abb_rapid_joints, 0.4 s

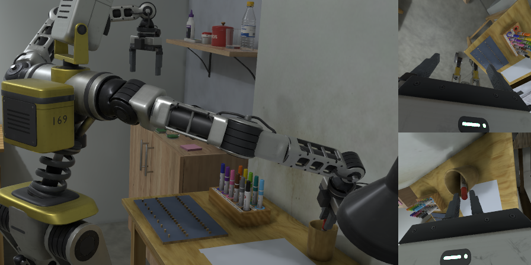R joints 34 81 -48 46 123 -72 -3, 378 -636 881, 36 31 -88, -59 -65 -47, 23. L joints 130 22 -112 71 -54 98 -136, 487 129 1200, 0 0 -100, 0 -100 0, 110. Torso joints 429. Base. Camera -841 -1046 1400, 80 55 -23, 58 -81 6
T_ROB_R: MoveAbsJ [34.0,80.8,-47.8,46.4,123.3,-71.8,-3.5], vmax, fine, tool0;
T_ROB_R: g_MoveTo 23.1;
T_ROB_L: MoveAbsJ [129.7,21.8,-111.7,70.7,-54.1,97.8,-135.7], vmax, fine, tool0;
T_ROB_L: g_MoveTo 110.0;
Set_torso [428.8];
Set_base [0.0,0.0,0.0];

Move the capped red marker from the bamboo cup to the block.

T_ROB_R: MoveAbsJ [39.3,78.9,-54.7,44.3,124.4,-70.4,-4.4], vmax, fine, tool0;
T_ROB_L: MoveAbsJ [129.8,21.7,-111.6,70.5,-54.1,97.9,-135.8], vmax, fine, tool0;
Set_torso [427.5];
